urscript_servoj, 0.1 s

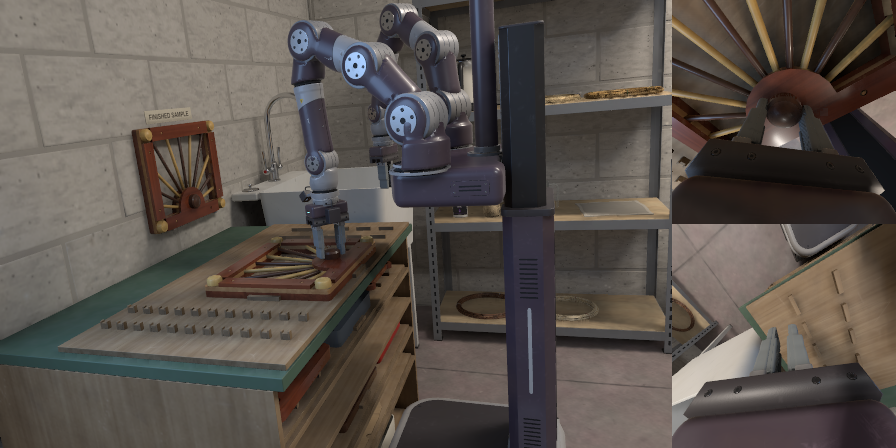R joints 32 9 33 122 0 16 -15, 283 -329 155, -1 1 -100, 29 96 0, 14. L joints -16 42 11 133 1 -6 152, 313 114 69, 0 0 -100, -69 -72 0, 46. Torso joints 695. Base. Camera -188 1314 435, 36 -91 -22, -93 -35 -10
servoj([0.5587, 0.1508, 0.5839, 2.1268, 0.0019, 0.2867, -0.2660]) # right
rq_move(216) # right
servoj([-0.2872, 0.7320, 0.1889, 2.3151, 0.0091, -0.0980, 2.6581]) # left
rq_move(131) # left
set_torso([0.695])
set_base([0.000, 0.000, 0.0000])

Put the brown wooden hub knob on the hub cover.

servoj([0.5584, 0.1495, 0.5827, 2.1271, 0.0017, 0.2890, -0.2655]) # right
servoj([-0.2837, 0.7302, 0.1990, 2.3140, -0.0310, -0.1117, 2.5461]) # left
rq_move(158) # left
set_base([0.000, 0.000, 0.0001])
